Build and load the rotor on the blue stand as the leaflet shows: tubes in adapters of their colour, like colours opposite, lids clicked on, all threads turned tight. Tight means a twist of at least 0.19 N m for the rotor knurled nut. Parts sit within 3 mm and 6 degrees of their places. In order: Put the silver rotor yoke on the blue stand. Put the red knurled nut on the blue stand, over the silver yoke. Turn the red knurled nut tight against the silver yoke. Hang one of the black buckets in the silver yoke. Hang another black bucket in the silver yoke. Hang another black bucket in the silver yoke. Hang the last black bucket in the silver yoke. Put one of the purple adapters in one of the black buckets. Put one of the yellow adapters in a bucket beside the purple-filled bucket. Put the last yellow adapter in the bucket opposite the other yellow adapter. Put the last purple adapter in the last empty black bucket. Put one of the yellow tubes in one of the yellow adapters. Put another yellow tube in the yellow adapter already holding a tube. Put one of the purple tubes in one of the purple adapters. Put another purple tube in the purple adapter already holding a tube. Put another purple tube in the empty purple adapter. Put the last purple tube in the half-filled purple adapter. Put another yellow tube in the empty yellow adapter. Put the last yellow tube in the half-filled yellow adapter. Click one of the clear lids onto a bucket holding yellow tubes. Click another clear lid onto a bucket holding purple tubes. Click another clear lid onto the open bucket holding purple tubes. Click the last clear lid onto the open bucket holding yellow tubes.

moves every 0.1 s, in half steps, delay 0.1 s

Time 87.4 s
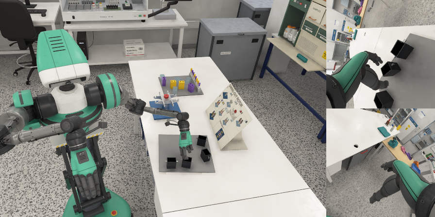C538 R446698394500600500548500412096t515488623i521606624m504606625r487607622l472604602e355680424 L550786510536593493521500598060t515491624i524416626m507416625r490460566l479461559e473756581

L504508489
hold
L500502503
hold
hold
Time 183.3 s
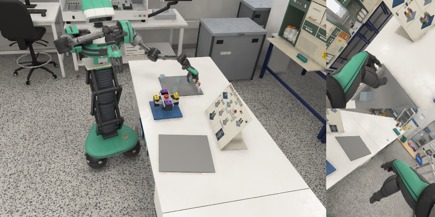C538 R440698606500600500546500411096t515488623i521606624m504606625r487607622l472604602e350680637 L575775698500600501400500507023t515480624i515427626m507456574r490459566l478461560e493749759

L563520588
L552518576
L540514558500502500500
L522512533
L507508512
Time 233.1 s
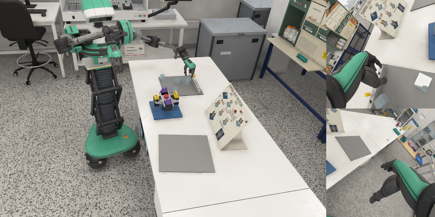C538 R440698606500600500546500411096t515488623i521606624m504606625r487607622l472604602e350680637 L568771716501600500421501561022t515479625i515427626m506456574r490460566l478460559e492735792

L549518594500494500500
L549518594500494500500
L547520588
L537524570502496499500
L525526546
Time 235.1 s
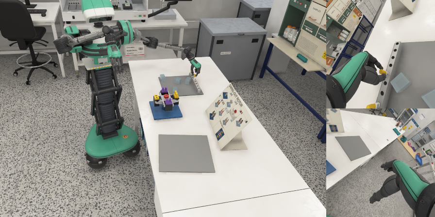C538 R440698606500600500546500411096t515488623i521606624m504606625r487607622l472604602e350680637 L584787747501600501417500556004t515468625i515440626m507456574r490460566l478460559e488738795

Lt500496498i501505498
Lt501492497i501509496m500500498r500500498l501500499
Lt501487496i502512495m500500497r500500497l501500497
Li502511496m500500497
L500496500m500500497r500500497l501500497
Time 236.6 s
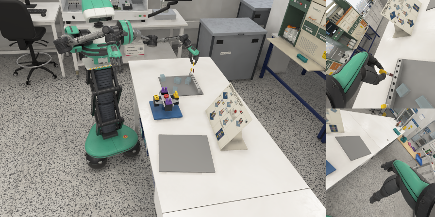C538 R440698606500600500546500411096t515488623i521606624m504606625r487607622l472604602e350680637 L575752736511599496419512558002t515467624i516442626m507456564r490459557l478459552e488736798

L429482414487506477500
L426490413488506479500
L427496412489506480500r500498499
L429500411490506482500
L429500411491506486500
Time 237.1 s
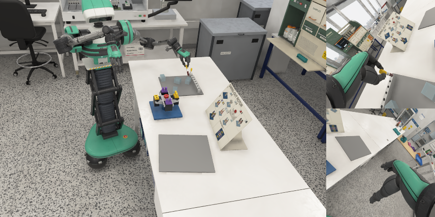C538 R440698606500600500546500411096t515488623i521606624m504606625r487607622l472604602e350680637 L558749713530594486426532560003t515467624i516442626m507455563r490457556l478458551e481742799

L430498412492506491500
L430498412496506495500e524496475
L432498411499506498500e539486468
L431498410500508503500e548478458
L431498410502508506500
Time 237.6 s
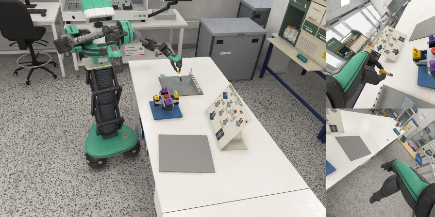C538 R440698606500600500546500411096t515488623i521606624m504606625r487607622l472604602e350680637 L540748690534592480432539562003t515467624i516442626m507455563r490457556l478458551e485743793

L432496408506508511500
L435496411509506514500
L437498412510506518500e537494400
L433498410512508521500e516518381
L431496407513510523500
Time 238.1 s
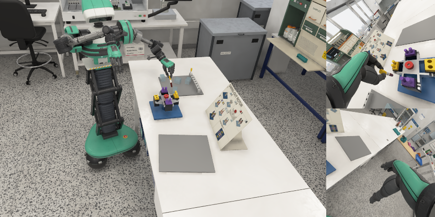C538 R440698606500600500546500411096t515488623i521606624m504606625r487607622l472604602e350680637 L523748667523596485431527568003t515467624i516442626m507455563r490457556l478458551e499737774

L431496407515508521500
L434496407515508521500
L436498413514508520500
L448506431511506517500
L463514452507504512500
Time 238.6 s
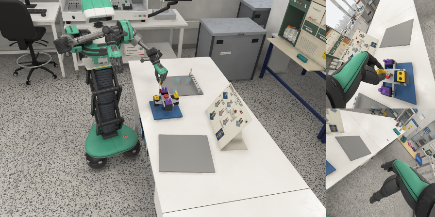C538 R440698605500600500546500411096t515488623i521606624m504606625r487607622l472604602e350680637 L506748644504600498433504574003t515467624i516442626m507455563r490457556l478458551e496741741

L481516477
L495510494
L501504502
hold
hold
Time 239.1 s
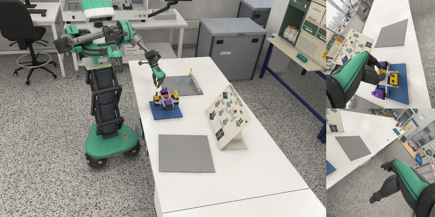C538 R440698606500600500546500411096t515488623i521606624m504606625r487607622l472604602e350680637 L502751640500600500434500575003t515467624i516442626m507455563r490457556l478458551e493742733

hold
L500512500500500497500
L498524501502500496500
L500528503
L501524502
L500530500
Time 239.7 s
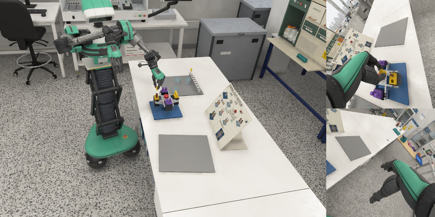C538 R440698606500600500546500411096t515488623i521606624m504606625r487607622l472604602e350680637 L502755640502600501434501575003t515467624i516442626m507455563r490457556l478458551e493743735

L499538498
L498544501
L500546500
L500546500
L500542500t503489496
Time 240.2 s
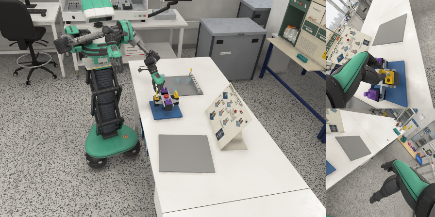C538 R440698606500600500546500411096t515488623i521606624m504606625r487607622l472604602e350680637 L502765640502600501434500575003t515467624i516442626m507455563r490457556l478458551e492746738

L500528500
L498516501
hold
hold
hold
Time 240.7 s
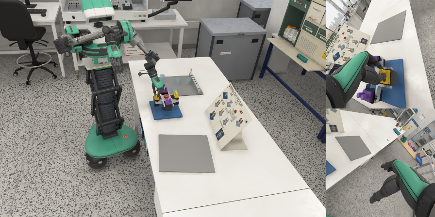C538 R440698606500600500546500411096t515488623i521606624m504606625r487607622l472604602e350680637 L502771640502600501434501575003t517467624i516442626m507455563r490457556l478458551e491748740

hold
L500498500t500492498i501509497
L500496500t500497499i500503499
L500494500t500501500i500499500
L500490500t500501500i500499500
L501474502t500502500i500498500
L505458509t500502500i500498500
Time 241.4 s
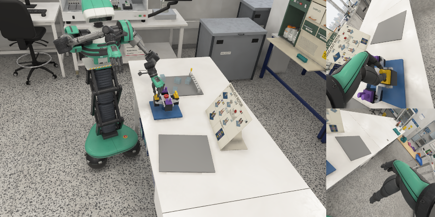C538 R440698606500600500546500411096t515488623i521606624m504606625r487607622l472604602e350680637 L502770640502600501434500575006t517468624i516440626m507455563r490457556l478458551e491748739

L523460541500498500500t500506500i500493500m500500502r500501501l500501501
L544476575500496500500t499511500i499488500m500499504r500501502e530484568
L556494596500494500500t499509500m500500505r500502506l501502505e534482594
L559504599500494500500m499502508r500501504l501501504
L559508599501494502500r500501507l501501506
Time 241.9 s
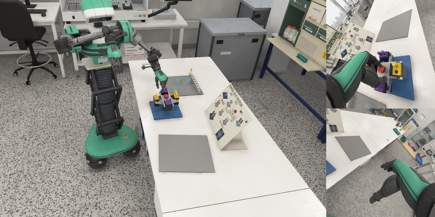C538 R440698605500600500546500411096t515488623i521606624m504606625r487607622l472604602e350680637 L509763652502600500432501574021t516478624i515429626m507455567r490458558l478459553e496744751

L559508599501494502500m500501505r500501505
L557508598503494500500l500501504
L556508599502494499500
L557506598500494500500r500500501e485464595
L555506598e468492581
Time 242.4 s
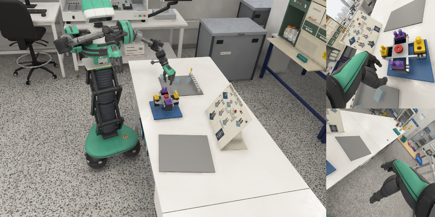C538 R440698605500600500546500411096t515488623i521606624m504606625r487607622l472604602e350681637 L524766678502600501429501570023t515480624i515427626m507457574r490460565l478461559e499735778

L557508598501496502500
L557510601503494500500
L557510601503492500500
L557512601503492500500
L557512601
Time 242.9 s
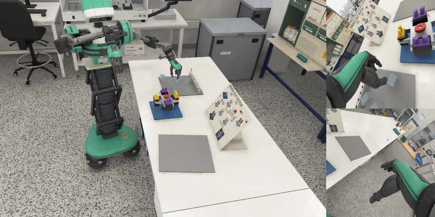C538 R440698606500600500546500411096t515488623i521606624m504606625r487607622l472604602e350680637 L539767703501600500426501567023t515480624i515427626m507457574r490460566l478461560e487738795

L557510601501494502500
L559510599501494502500
L557510598502494499500
L557510598502494499500e480500519
L556508599500494500500e486496517
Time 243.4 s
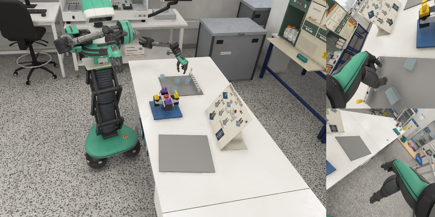C538 R440698606500600500546500411096t515488623i521606624m504606625r487607622l472604602e350680637 L553769728501600501422500563023t515480624i515427626m507457574r490460566l478461560e478743802

L556508599501494502500
L557508598502494499500
L557508598502494499500
L556508596500494500500
L554510593500494500500
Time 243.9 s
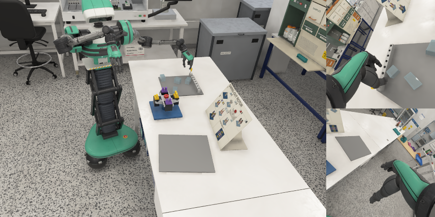C538 R440698606500600500546500411096t515488623i521606624m504606625r487607622l472604602e350681637 L568772754501600501419500559023t515480624i515427626m507457574r490460566l478461560e476742805

L550516586
L535528562502496499500
L520538533
L506532513
L501518504
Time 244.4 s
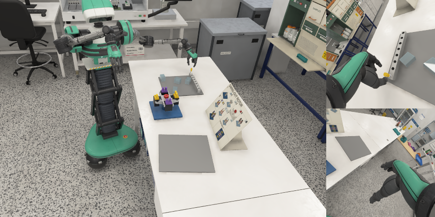C538 R440698606500600500546500411096t515488623i521606624m504606625r487607622l472604602e350681637 L578778772500600501417500556023t515480624i515427626m507457574r490460566l478461560e478740803

hold
hold
hold
L500512500t500496501i500506500
L503526500
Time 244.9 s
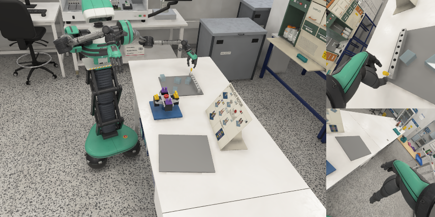C538 R440698606500600500546500411096t515488623i521606624m504606625r487607622l472604602e350681637 L579780773501600501417500556023t515480624i515427626m507457574r490460566l478461560e478741803

L501532502t499495500i500506500
L501528502t499494500i500507500
L501516502502498499500t499494500i500507500
L500506500t500495500i500507500
Lt500495500i501507500
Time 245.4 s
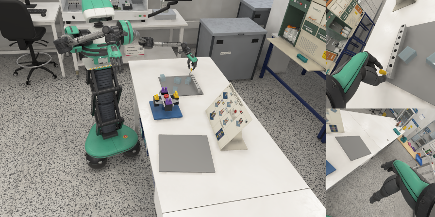C538 R440698606500600500546500411096t515488623i521606624m504606625r487607622l472604602e350681637 L579786773501600502417500555009t515472625i515438626m507457574r490460566l478461560e478743802

Lt500494500i501507500
L500498500t500494500i501507500
Lt501496498i501505498
Lt501492497i501510496m500500498r500500498l501499498
Lt501487495i502513494m500500497r500500497
